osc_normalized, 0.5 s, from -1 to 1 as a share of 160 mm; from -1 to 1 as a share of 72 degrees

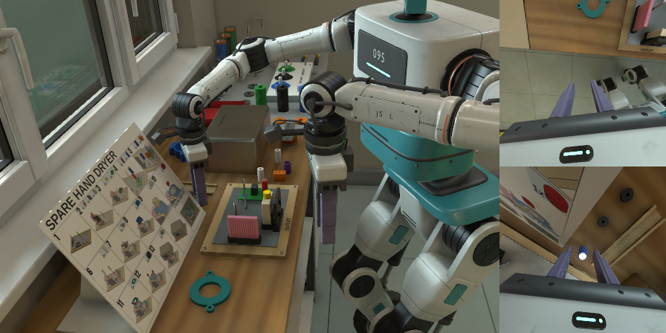R 550 -195 30, 0 0 -100, 0 -100 0, 51. L 399 271 198, 0 0 -100, -26 -97 0, 40. Base. Camera 712 955 764, -22 -84 -50, -95 30 -8

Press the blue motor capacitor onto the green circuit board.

[0.000, 0.000, 0.000, 0.000, 0.000, 0.000, 1.00, 0.000, 0.000, 0.000, 0.000, 0.000, 0.000, 0.37, 0.000, 0.000, 0.000]
